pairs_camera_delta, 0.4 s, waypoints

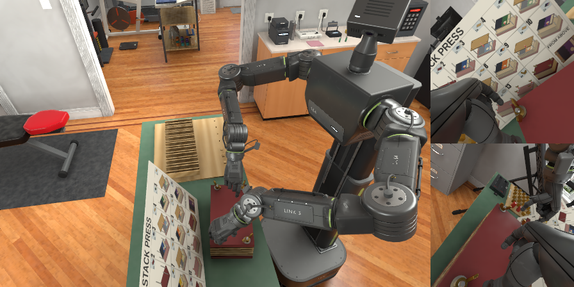R 79 160 955, 2 70 71, -8 71 -70, 36, tips 13 6 105, 13 73 105, 5 37 63, -8 34 56, -18 33 50. L 24 288 818, 7 74 67, 99 -13 3, 35, tips 13 -7 105, 13 -73 106, 5 -36 62, -8 -34 55, -18 -32 50. Base. Camera 922, -2 -74 -68

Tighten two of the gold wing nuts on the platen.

R: position x=+12 y=-18 z=+20 rotation rx=-1.5 ry=-2.0 rz=-1.9 grip=-15 thumb thumb_x=+0 thumb_y=+12 thumb_z=+0 index index_x=+0 index_y=-10 index_z=+0 middle middle_x=+0 middle_y=+0 middle_z=+0 ring ring_x=+0 ring_y=-1 ring_z=-1 little little_x=+1 little_y=+0 little_z=+0 | L: position x=-5 y=-6 z=+6 rotation rx=-0.4 ry=-10.2 rz=-7.2 grip=-15 thumb thumb_x=+0 thumb_y=-9 thumb_z=+0 index index_x=+0 index_y=+10 index_z=+0 middle middle_x=+0 middle_y=+0 middle_z=+0 ring ring_x=+0 ring_y=+1 ring_z=-1 little little_x=+0 little_y=+0 little_z=+0 | base forward=+0 left=+0 turn_left=+0.0
